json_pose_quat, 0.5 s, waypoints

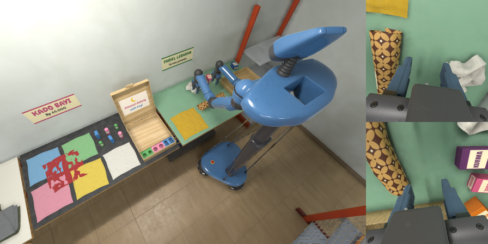R 616 -123 1013, 1 0 -100, 100 -1 1, 50. L 619 118 1012, 0 0 -100, 100 -1 0, 52. Base. Camera -299 948 2323, 43 -33 -84, -55 -84 5
{"right": {"position": [0.616, -0.123, 1.013], "rotation": [0.003, 0.709, 0.705, 0.003], "gripper": 0.050}, "left": {"position": [0.619, 0.118, 1.012], "rotation": [0.000, -0.710, -0.705, -0.002], "gripper": 0.052}, "base": [0.000, 0.000, 0.000]}

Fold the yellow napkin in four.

{"right": {"position": [0.616, -0.122, 1.013], "rotation": [0.004, 0.709, 0.705, 0.002]}, "left": {"position": [0.618, 0.119, 1.012]}, "base": [-0.031, 0.105, -0.002]}
